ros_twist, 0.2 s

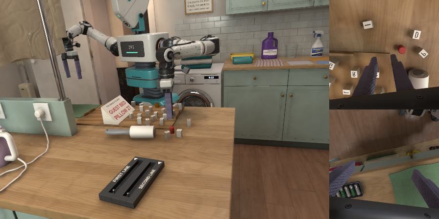R 374 -343 174, 0 0 -100, 0 100 0, 128. L 437 493 68, 1 1 -100, 85 53 1, 30. Base. Camera 1181 1081 433, -72 -60 -34, -61 79 -8

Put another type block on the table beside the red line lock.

right_twist: {linear: {x: 0.000, y: 0.000, z: 0.000}, angular: {x: 0.00, y: 0.00, z: 0.00}}
right_gripper: {position: 0.128}
left_twist: {linear: {x: -0.136, y: -0.243, z: 0.000}, angular: {x: 0.04, y: 0.02, z: 0.87}}
left_gripper: {position: 0.030}
cmd_vel: {linear: {x: 0.000, y: 0.000}, angular: {z: 0.00}}
